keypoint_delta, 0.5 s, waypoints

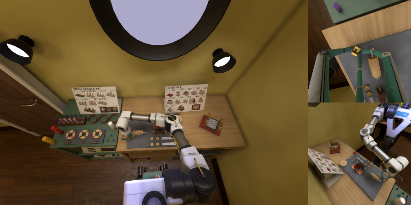R -233 1132 356, 0 100 0, 70 0 72, 32, tips 0 -35 199, 14 8 199, -13 8 199. Base. Camera 1184, 0 84 54, 100 0 0

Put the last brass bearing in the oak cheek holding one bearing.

R500529499499501496506501502t500499500i500500500m500500500 B500500500
